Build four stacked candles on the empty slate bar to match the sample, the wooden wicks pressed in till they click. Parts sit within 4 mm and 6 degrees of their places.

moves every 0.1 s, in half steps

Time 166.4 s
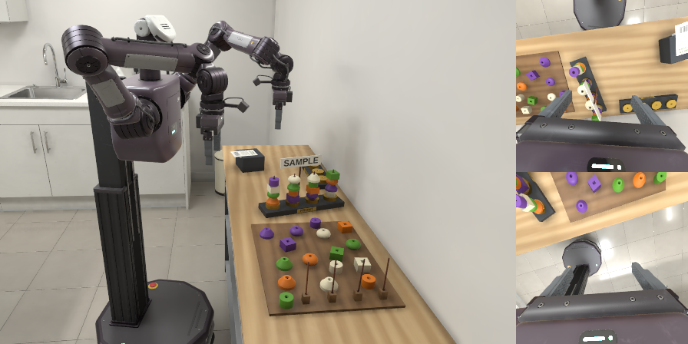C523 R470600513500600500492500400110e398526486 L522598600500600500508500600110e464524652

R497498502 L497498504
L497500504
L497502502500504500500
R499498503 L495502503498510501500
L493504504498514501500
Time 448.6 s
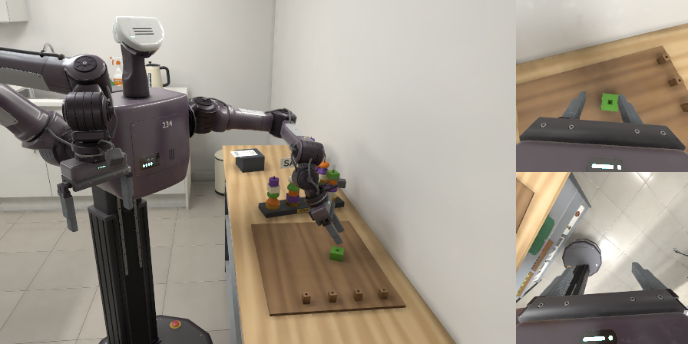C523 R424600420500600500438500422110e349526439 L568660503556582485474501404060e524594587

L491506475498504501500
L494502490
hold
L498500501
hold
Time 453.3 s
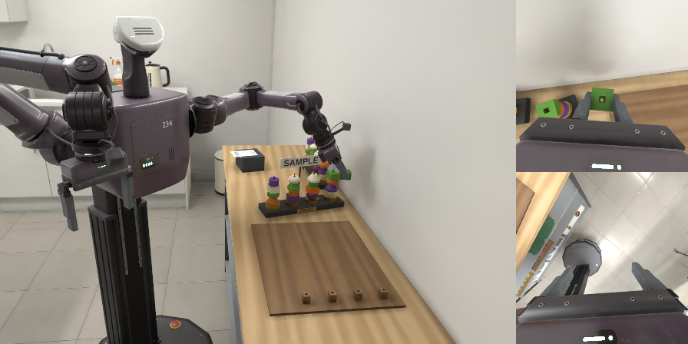C523 R424600421500600500438500422110e349526438 L582632567557582495491500400037e494578626

L501468600502492499500e451498527
L494476600502492499500
L487482604500490500500
L481486602500490500500
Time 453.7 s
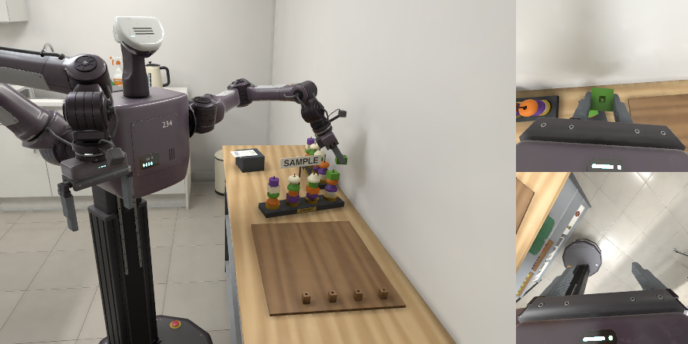C523 R424600421500600500438500422110e349526438 L582626589557582499498500400037e482576632

L474492601500492500500
L469500600500492500500
L463506598500490500500e437500514
L460512596500492500500
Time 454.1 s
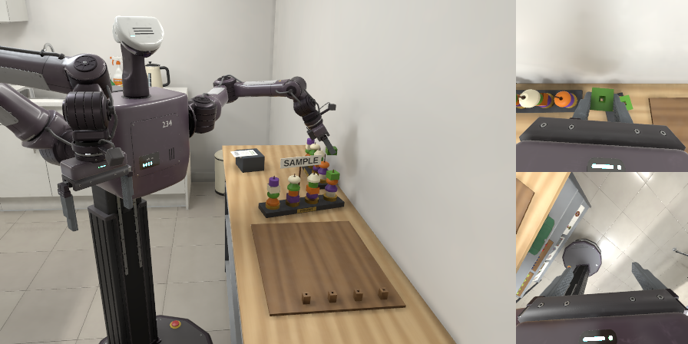C523 R424600421500600500438500422110e349526438 L576627612557582503505500400037e468575636

L456514593502492499500
L456516586502492499500
L460516575500492500500e451502502
L470510553e464508502
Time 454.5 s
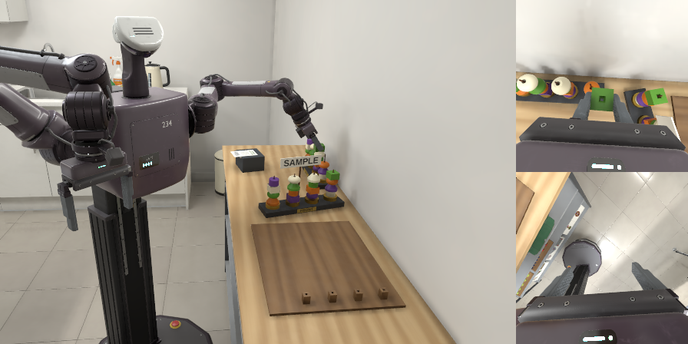C523 R424600421500600500438500422110e349526438 L567631631557582506510500401037e455574637

L482504529500498500500
L492502514
L494500506
L495498503
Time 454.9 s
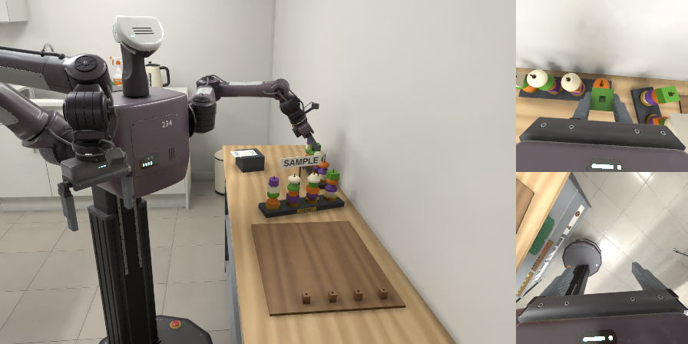C523 R424600421500600500438500422110e349525438 L565632635557582507511500401037e452575637

hold
hold
hold
hold
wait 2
